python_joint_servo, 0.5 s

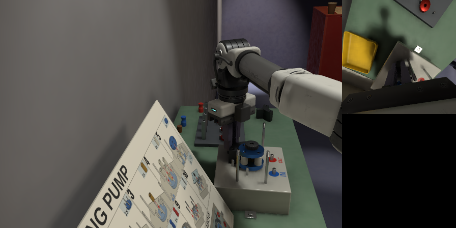R joints -56 96 84 120 82 92 -20, 654 -32 938, 0 0 -100, -71 -71 0, 11. Torso joints 623. Base. Camera 645 715 1348, 19 -90 -40, -98 -18 -5
arm.servo_j([-0.978, 1.681, 1.474, 2.097, 1.427, 1.603, -0.342])
arm.gripper.move(0.011)
torso.move(0.623)
base.move(0.000, 0.000, 0.000)

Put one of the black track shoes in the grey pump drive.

arm.servo_j([-0.978, 1.680, 1.477, 2.098, 1.429, 1.601, -0.342])
arm.gripper.move(0.026)
